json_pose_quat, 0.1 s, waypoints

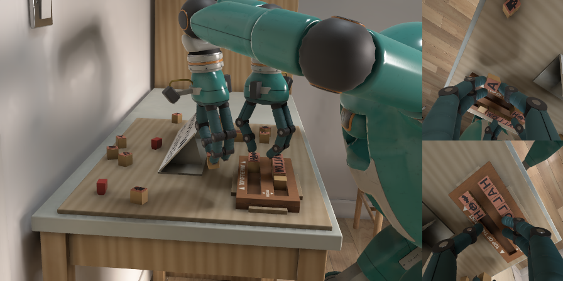R 365 104 82, -1 1 -100, -75 66 2, 31, tips 0 -25 146, 12 24 147, -12 24 147. L 467 181 96, -13 2 -99, 34 -94 -6, 18, tips 0 18 146, 12 -19 147, -12 -16 146. Base. Camera 559 1097 382, -9 -96 -28, -100 8 3
{"right": {"position": [0.365, 0.104, 0.082], "rotation": [0.004, 0.411, -0.912, -0.007], "gripper": 0.031, "thumb": [0.000, -0.025, 0.146], "index": [0.012, 0.024, 0.147], "middle": [-0.012, 0.024, 0.147]}, "left": {"position": [0.467, 0.181, 0.096], "rotation": [0.021, -0.982, -0.175, 0.064], "gripper": 0.018, "thumb": [0.000, 0.018, 0.146], "index": [0.012, -0.019, 0.147], "middle": [-0.012, -0.016, 0.146]}, "base": [0.000, 0.000, 0.000]}

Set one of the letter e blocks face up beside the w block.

{"right": {"position": [0.390, 0.024, 0.097], "rotation": [0.007, 0.274, -0.962, -0.005], "gripper": 0.030, "thumb": [0.000, -0.024, 0.146], "index": [0.012, 0.024, 0.146], "middle": [-0.012, 0.023, 0.147]}, "left": {"position": [0.442, 0.152, 0.095], "rotation": [0.000, -0.988, 0.120, 0.099], "gripper": 0.003, "thumb": [0.000, 0.014, 0.144], "index": [0.012, -0.015, 0.146]}, "base": [0.000, 0.000, -0.001]}
